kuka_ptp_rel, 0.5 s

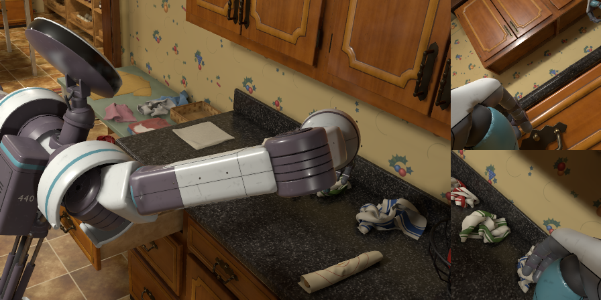R joints -21 128 38 104 92 -38 35, 772 -299 1137, 1 1 -100, 97 25 1, 59, tips 21 18 154, 30 98 154, 6 98 155. L joints 22 84 -110 121 -101 -105 141, 147 422 801, 77 -2 -63, -63 2 -77, 29, tips 21 -33 153, 30 -83 155, 6 -83 154. Torso joints 477. Base. Camera -345 -1147 1957, 56 68 -47, 79 -60 6

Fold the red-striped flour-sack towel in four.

R: GRIP(59.5)
L: PTP_REL {A1 -1.06, A2 6.32, A3 0.74, A4 3.25, A5 -3.88, A6 -4.20, A7 2.09}
L: GRIP(29.3)
